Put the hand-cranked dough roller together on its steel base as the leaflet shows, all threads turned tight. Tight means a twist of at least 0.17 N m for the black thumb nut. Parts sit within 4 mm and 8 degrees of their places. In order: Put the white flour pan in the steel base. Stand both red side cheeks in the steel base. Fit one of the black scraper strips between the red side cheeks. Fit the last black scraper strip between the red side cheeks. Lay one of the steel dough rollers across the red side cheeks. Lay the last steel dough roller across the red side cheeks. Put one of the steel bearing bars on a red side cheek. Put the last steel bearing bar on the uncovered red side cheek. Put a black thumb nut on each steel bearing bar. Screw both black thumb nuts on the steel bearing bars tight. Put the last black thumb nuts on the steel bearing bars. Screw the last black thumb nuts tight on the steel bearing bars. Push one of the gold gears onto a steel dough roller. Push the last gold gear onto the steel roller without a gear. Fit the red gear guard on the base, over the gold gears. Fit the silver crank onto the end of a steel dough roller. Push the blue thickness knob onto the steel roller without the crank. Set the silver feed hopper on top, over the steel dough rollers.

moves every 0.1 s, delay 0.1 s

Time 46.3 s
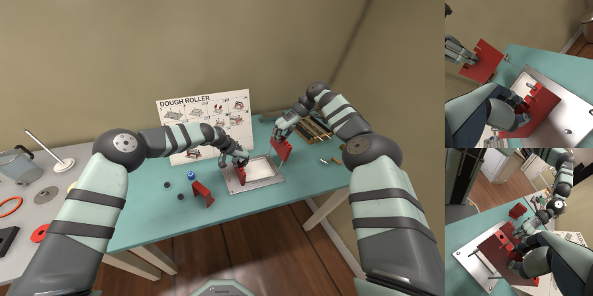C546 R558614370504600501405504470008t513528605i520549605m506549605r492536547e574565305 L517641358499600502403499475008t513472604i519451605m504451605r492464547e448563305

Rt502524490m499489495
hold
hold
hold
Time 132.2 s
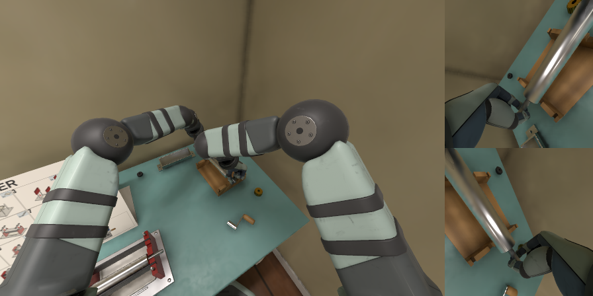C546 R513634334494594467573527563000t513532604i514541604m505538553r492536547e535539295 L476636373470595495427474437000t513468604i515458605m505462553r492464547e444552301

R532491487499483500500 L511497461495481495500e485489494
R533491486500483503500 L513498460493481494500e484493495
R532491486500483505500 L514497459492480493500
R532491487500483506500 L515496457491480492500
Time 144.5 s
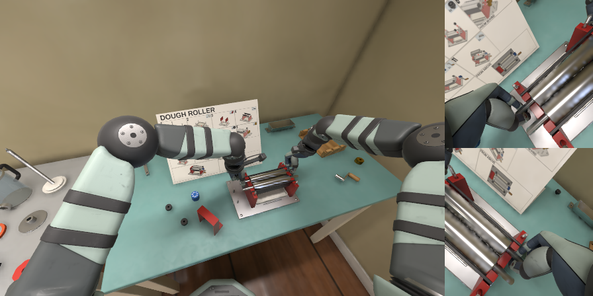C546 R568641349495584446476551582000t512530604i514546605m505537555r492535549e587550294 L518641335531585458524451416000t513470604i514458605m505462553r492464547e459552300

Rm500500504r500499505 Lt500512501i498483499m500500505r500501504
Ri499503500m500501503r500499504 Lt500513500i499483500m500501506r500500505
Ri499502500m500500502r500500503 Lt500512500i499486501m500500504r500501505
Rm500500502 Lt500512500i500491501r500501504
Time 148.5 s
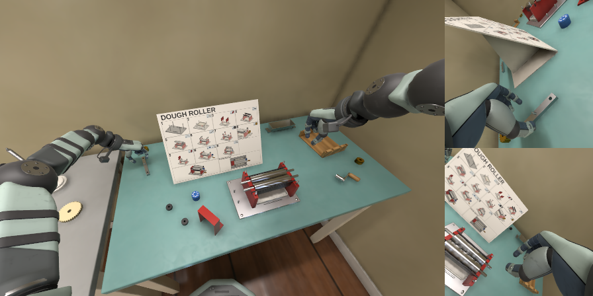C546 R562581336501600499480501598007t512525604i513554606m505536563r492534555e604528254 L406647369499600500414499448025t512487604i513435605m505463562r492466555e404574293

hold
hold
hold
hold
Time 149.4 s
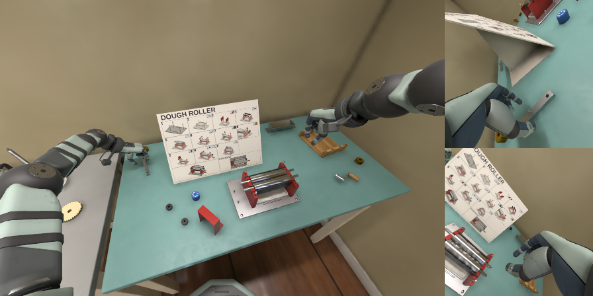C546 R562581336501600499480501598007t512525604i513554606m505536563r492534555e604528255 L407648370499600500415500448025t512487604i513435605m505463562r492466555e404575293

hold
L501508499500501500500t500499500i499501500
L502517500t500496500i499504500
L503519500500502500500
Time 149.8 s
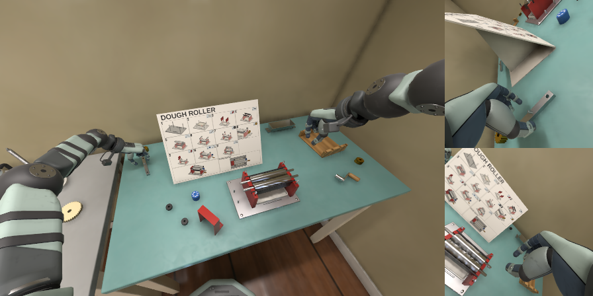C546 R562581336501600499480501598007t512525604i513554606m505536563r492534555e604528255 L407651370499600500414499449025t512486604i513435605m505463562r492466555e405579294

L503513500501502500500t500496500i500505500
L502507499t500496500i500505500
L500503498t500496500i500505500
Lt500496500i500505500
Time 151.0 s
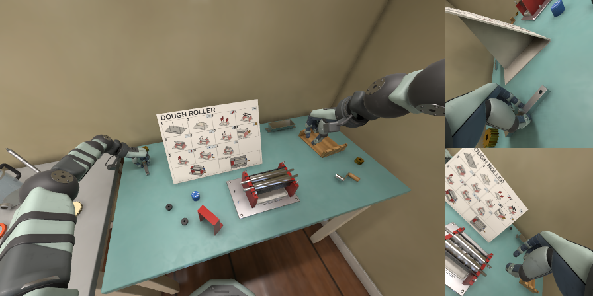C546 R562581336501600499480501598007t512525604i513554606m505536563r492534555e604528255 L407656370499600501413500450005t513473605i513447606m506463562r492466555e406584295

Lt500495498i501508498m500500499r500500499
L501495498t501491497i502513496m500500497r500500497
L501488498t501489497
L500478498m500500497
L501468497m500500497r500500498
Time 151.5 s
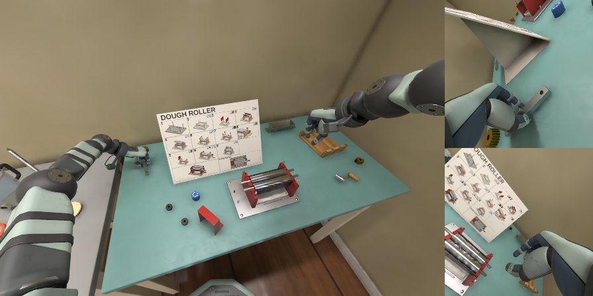C546 R562582336501600499480501598007t512525604i513554606m505536563r492534555e604528254 L407654370499600501413500450003t513473604i514451605m506463559r492466553e405580294

L501464497r500500498
L501469498m500500497r500500498
L500479498
L501489499m500500498r500500498
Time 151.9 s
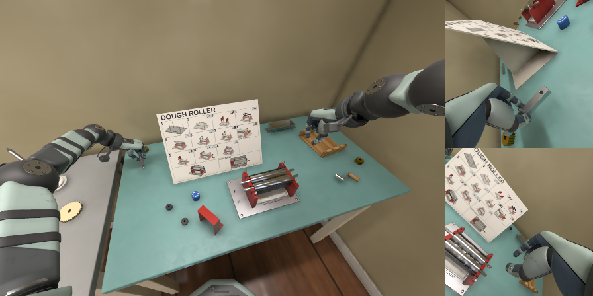C546 R562581336501600499480501598007t512525604i513554606m505536563r492534555e604528255 L407641370499600501413500450003t513472604i514451605m506463556r492466551e403571293

Lm500500498
hold
Lm500500498r500499498
hold
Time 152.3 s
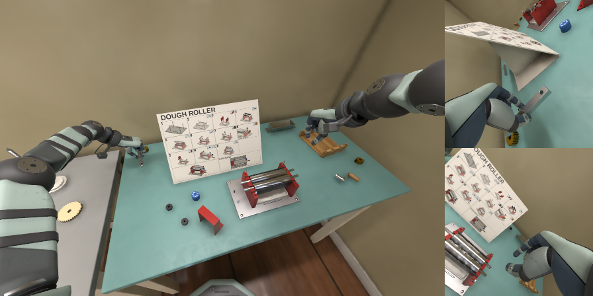C546 R562581336501600499480501598007t512525604i513554606m505536563r492534555e604528255 L407640370499600501413500450003t513472604i514451605m506463553r492465548e404570293

hold
L500488498
L501476498
L503458497
L508447493
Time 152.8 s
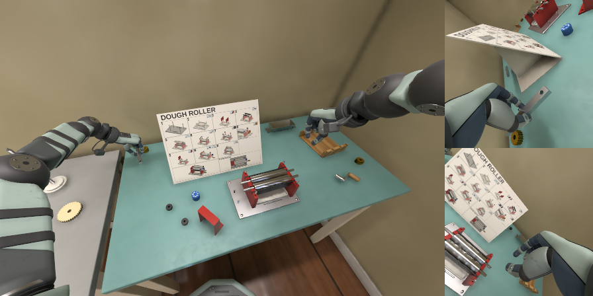C546 R562581336501600499480501598007t512525604i513554606m505536563r492534555e604528254 L408631370500600500413500450003t513472604i514451605m506463553r492465547e403564291

L519445487500501500500
L532452480500502500500e498461481
L544467474500503500500
L552482470500503500500
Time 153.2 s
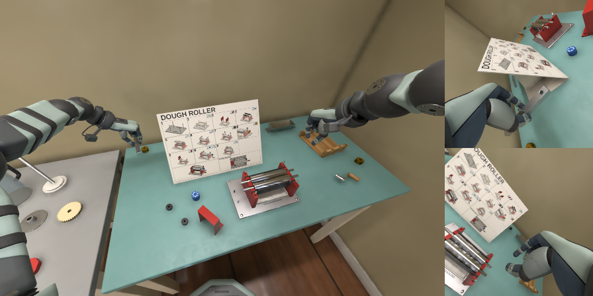C546 R562581336501600499480501598007t512525604i513554606m505536563r492534555e604528255 L419612364500600501412500452003t513472604i514451605m506463553r492465547e402548283

L555494468499502500500
L556497467499503500500
L556499467
L555499468500503499500
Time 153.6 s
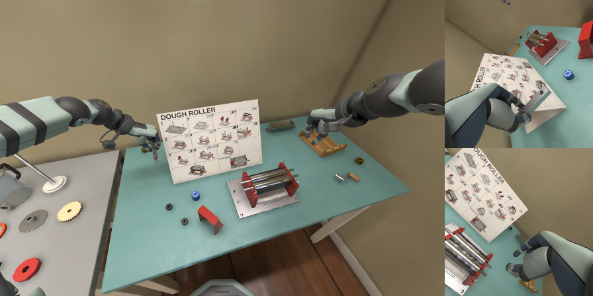C546 R562581336501600499480501598007t512525604i513554606m505536563r492534555e603528255 L442611351499600500411500455003t513472604i514451605m506463553r492465547e401540276

L557499470500503499500
L558499472499503499500e511494506
L560499477499503500500e517494512
L560499481500503500500
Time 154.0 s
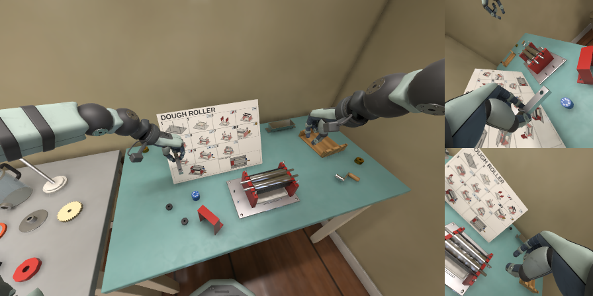C546 R562582337501600499480501598007t512525604i513554606m505536563r492534555e603528255 L466611340500600500409500459003t513472604i514451605m506463553r492465547e405537278

L562499486500503499500t502489497m500499500r500499499
L562499490500503499500
L563499493500504499500
L563499495500504499500
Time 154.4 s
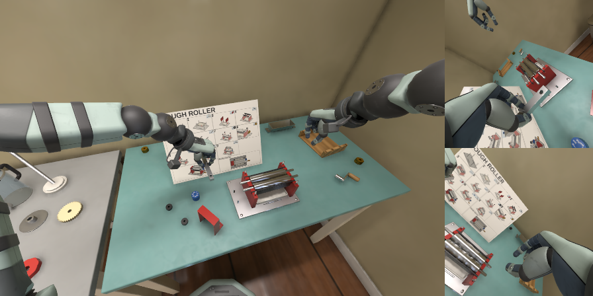C546 R562582337501600499480501598007t512525604i513554606m505536563r492534555e603528255 L492611336500600500407500463004t513472604i514451605m506462553r492464547e420534285

L564499495500503499500
L562500495500503499500
L557508495500503499500e545512517
L547519496500502500500e539518517
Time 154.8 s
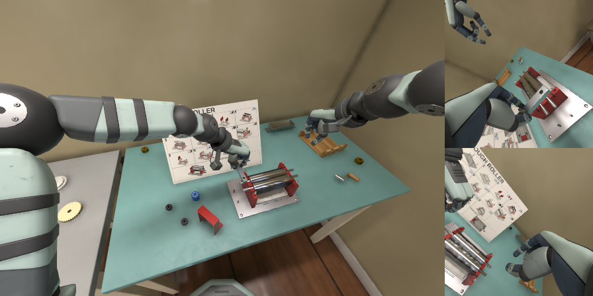C546 R562582336501600499480501598007t512525604i513554606m505536563r492534555e603528255 L518612335501600499405500467004t513472604i514451605m506462553r492464547e439535293

L527527498
L509530499
L498526499
L497519498
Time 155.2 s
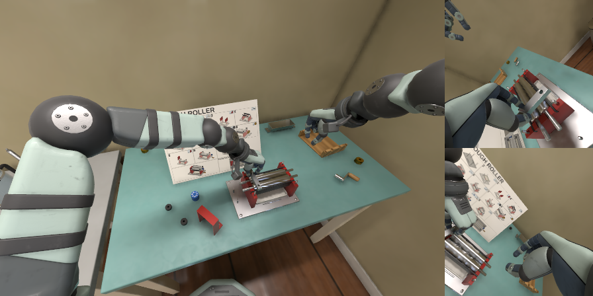C546 R562582336501600499480501598007t512525604i513554606m505536563r492534555e603528255 L525624334500600499405500468004t513472604i514451605m506462553r492464547e446542297

L498509499
L499503499
hold
hold
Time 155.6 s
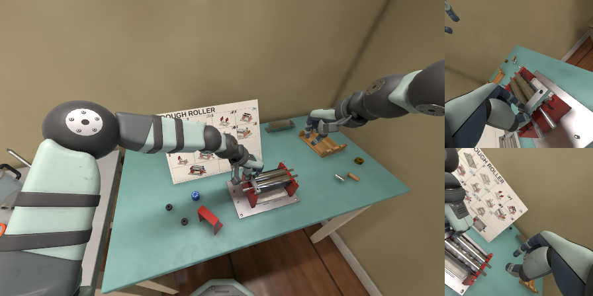C546 R562582336501600499480501598007t512525604i513554606m505536563r492534555e603528255 L525627335500600499405500468004t513472604i514451605m506462553r492464547e446544298

hold
hold
hold
hold
L498499498
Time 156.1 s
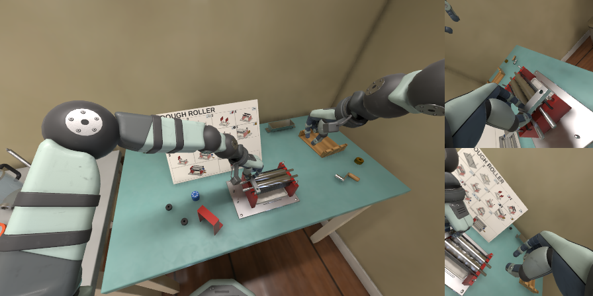C546 R562582336501600499480501598007t512525604i513554606m505536563r492534555e603528255 L525627335501600499405500468004t513472604i514451605m506462553r492464547e446544298

R499499499
L498499499
hold
hold
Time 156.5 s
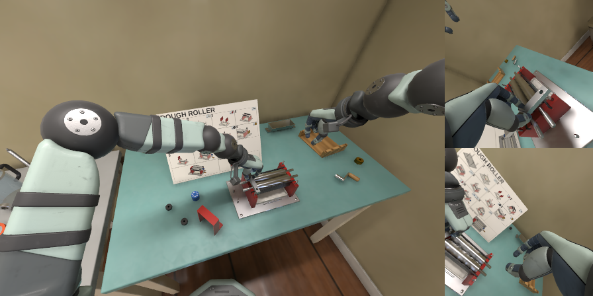C546 R562582337501600499480501598007t512525604i513554606m505536563r492534555e603528255 L524627335501600499405500468004t513472604i514451605m506462553r492464547e446544298

L499501499501502501500
L499502499501503501500
L499503499501503501500
L498504499
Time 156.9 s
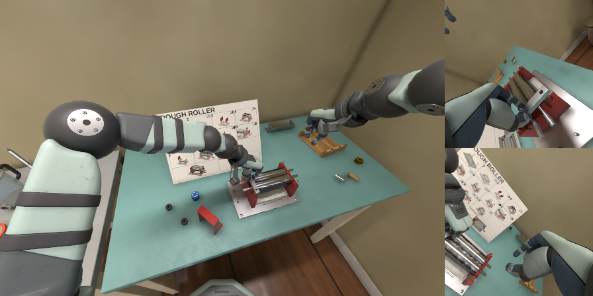C546 R562582337501600499480501598007t512525604i513554606m505536563r492534555e603528255 L524628335499600500404499471004t513472604i514451605m506462553r492464547e447544298

L498505499500500500500
L498505498
L498506498
L499508498
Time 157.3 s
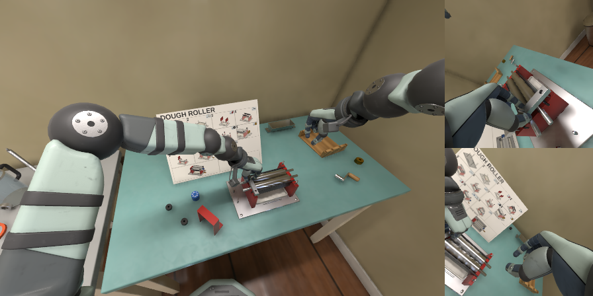C546 R562582337501600499480501598007t512525604i513554606m505536563r492534555e603528255 L524631335499600500404499471003t513472604i514450605m506462553r492464547e447545299

L499509499
L499508499
L499505499
hold
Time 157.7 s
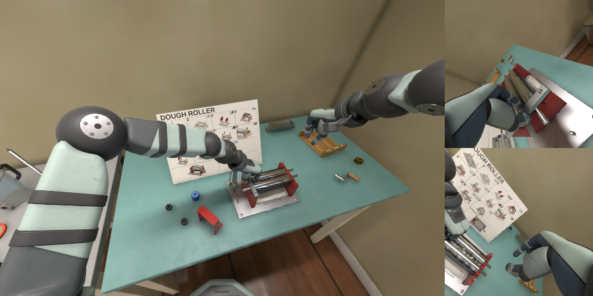C546 R562582337501600499480501598007t512525604i513554606m505536563r492534555e603528255 L524634335499600500404500471004t513472604i514451605m506462553r492464547e447547300

hold
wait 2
L498500499500500500500t500494499i500505499
L499499499t500499500i500499500
L499499499t500501500
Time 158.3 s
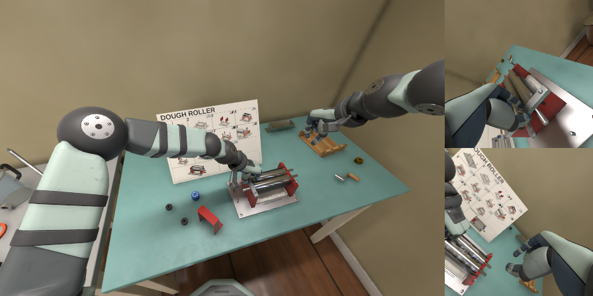C546 R562582337501600499480501598007t512525604i513554606m505536563r492534555e603528255 L524634335500600500404500471004t513473605i514450605m506462553r492464547e447547300

L499498499i500499500
L499489499t500501500i500499500
L497480499i500499500
L489473498500497499500t500504500i500496500m500500501r500500501
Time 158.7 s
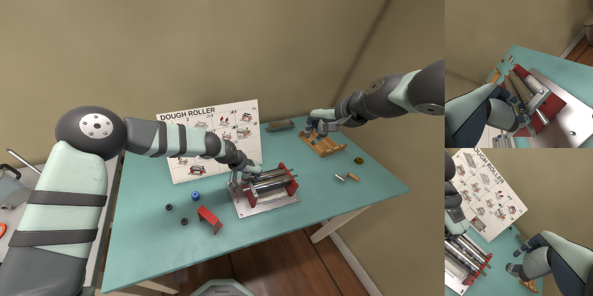C546 R562582337501600499480501598007t512525604i513554606m505536563r492534555e603528255 L524631334499600500404500471006t513474605i514449605m506462553r492464547e447545299

L478471498500493499500i499495500m500502503r500501504
L462471499500487500500m500500505r500501505
L449472500500483500500m500500505
L442473500500481500500m500500503r500501504e455482476
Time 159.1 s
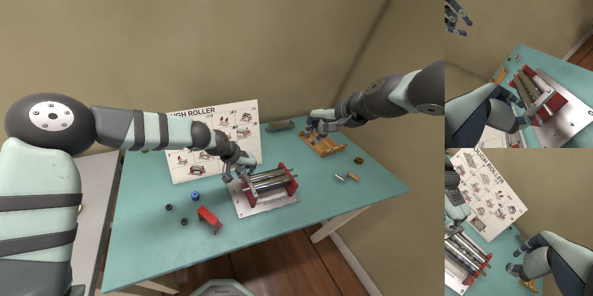C546 R562582337501600499480501598007t512525604i513554606m505536563r492534555e603528255 L513620334500600500409500459012t513478605i513444605m506463557r492465550e434535292

L441473499500480500500r500501504e455485473
L441473499500480500500m499500502
L442472499500480501500
L443472499499480501500
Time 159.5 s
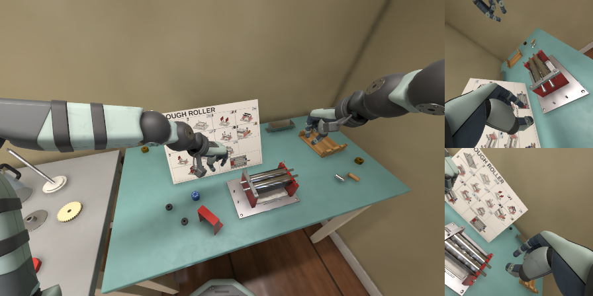C546 R562581337501600499480501598007t512525604i513554606m505536563r492534555e603528255 L489609335501600501424501435012t513478605i513444605m505463559r492466555e416529279

L442472499499480500500m500500502
L441473498500480500500
L441473499500480501500
L442473499499480501500m500500501e478500469
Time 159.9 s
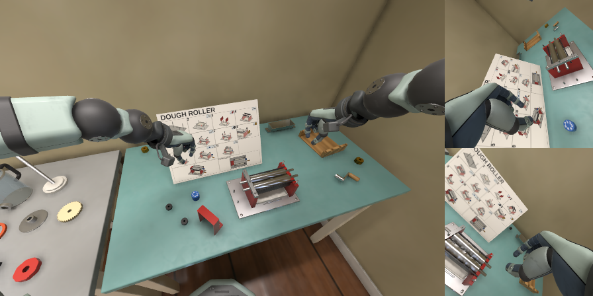C546 R562582337501600499480501598007t512525604i513554606m505536563r492534555e603528255 L465597334500600500446500416012t513478605i513444605m505463561r492466555e404527263

L443472499500480501500e478506474
L444473499500480501500e476513481
L447474499500482501500e479517489
L457480500500486500500e485514495
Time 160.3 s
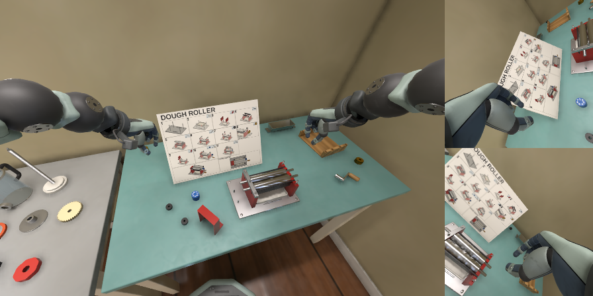C546 R562582337501600499480501598007t512525604i513554606m505536563r492534555e603528255 L442586334500600500472500404012t513478605i513444605m505463562r492466555e394532254

L470486500500490500500e492509499
L485492499500495501500e497504501
hold
L501499499
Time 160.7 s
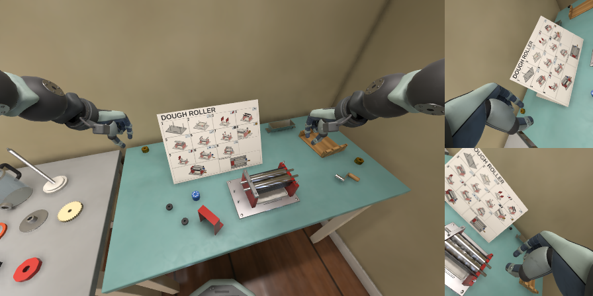C546 R562582337501600499480501598007t512525604i513554606m505536563r492534555e604528255 L431581334500600500484500401012t513478605i513444605m505463562r492466555e391535253

hold
hold
hold
hold
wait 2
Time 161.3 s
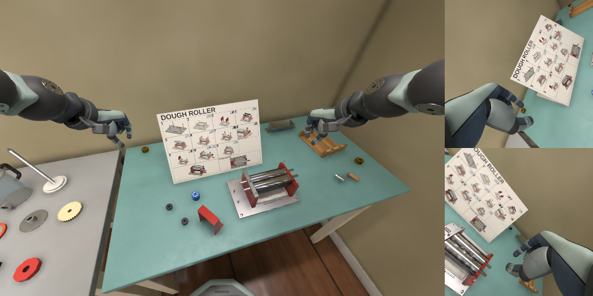C546 R562582337501600499480501598007t512525604i513554606m505536563r492534555e603528255 L431581334500600500484500401012t513478605i513444605m505463562r492466555e391534253

L501500499
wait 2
L500499499500499500500
hold
B500498502
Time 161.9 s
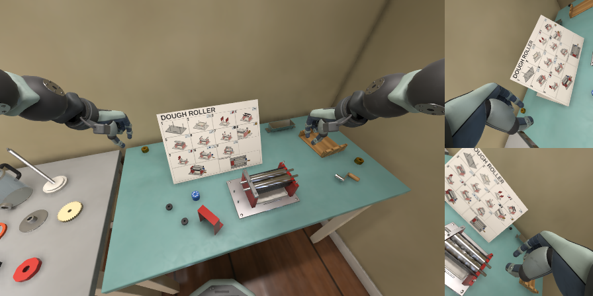C546 R562582337501600499480501598007t512525604i513554606m505536563r492534555e603528255 L431582334499600499485499401012t513478605i513444605m505463562r492466555e391534254

B500493507
B500485516
B500477525
B500469533
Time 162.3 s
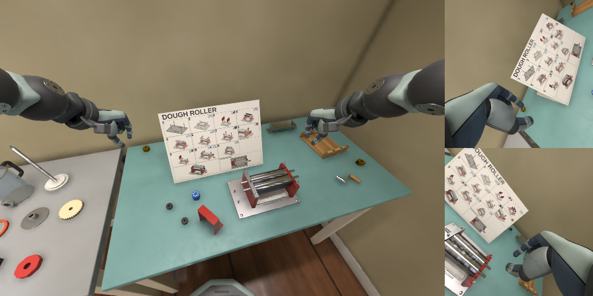C546 R562581337502600499480501598007t512525604i513554606m505536563r492534555e606528256 L432582334500600499485499401012t513478605i513444605m505463562r492466555e394534252

B501462540
B501455548
B501450554
B502444561
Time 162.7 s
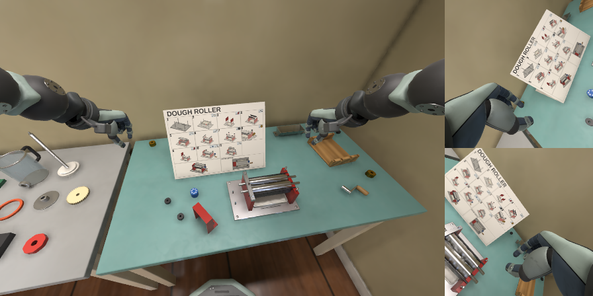C546 R562581337501600499480501598007t512525604i513554606m505536563r492534555e606528258 L432582334500600500485499401012t513478605i513444605m505463562r492466555e394534251

B503440565
B503435570
B503433571
B503430574
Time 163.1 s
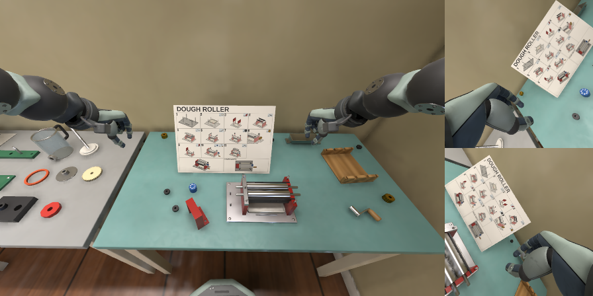C546 R562581337501600499480501598007t512525604i513554606m505536563r492534555e606528258 L431582335500600499485499401012t513478605i513444605m505463562r492466555e394534251

B503430575
B503431575
B503432574
B503434571
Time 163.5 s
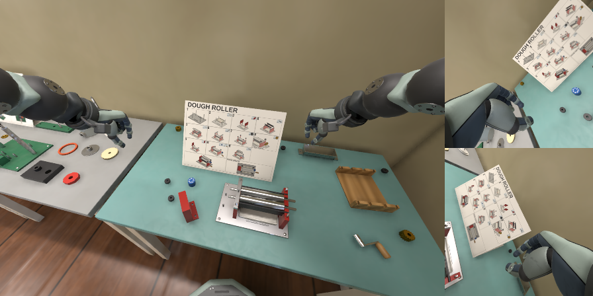C546 R562582337501600499480501598007t512525604i513554606m505536563r492534555e605528259 L431581335499600500485500401012t513478605i513444605m505463562r492466555e394534251

B503436568
B503440564
B502444560
B501450554
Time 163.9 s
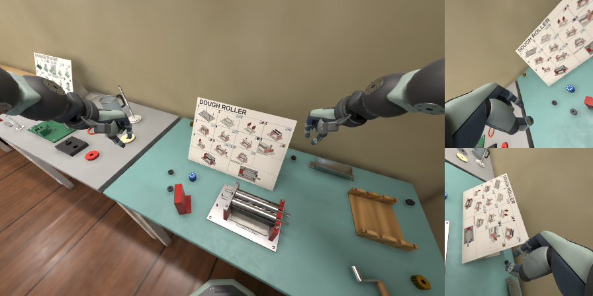C546 R562582337501600499480501598007t512525604i513554606m505536563r492534555e605528258 L431581335499600499485499401012t513478605i513444605m505463562r492466555e393534252

B501456547
B501463540
B500470532
B500478524
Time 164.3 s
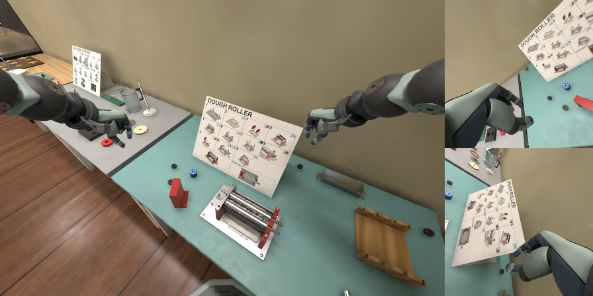C546 R562582337501600499480501598007t512525604i513554606m505536563r492534555e603528256 L431581334499600500485499401012t513478605i513444605m505463562r492466555e391534253

B500485516
hold
hold
hold
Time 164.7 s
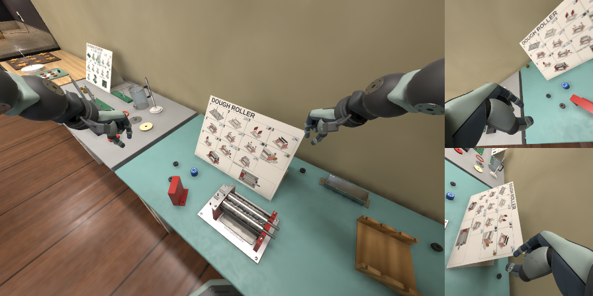C546 R562582337501600499480501598007t512525604i513554606m505536563r492534555e602528255 L431581334499600499485499401012t513478605i513444605m505463562r492466555e390534254

hold
hold
hold
R506505500502503505500t500499500i500501500e512513501
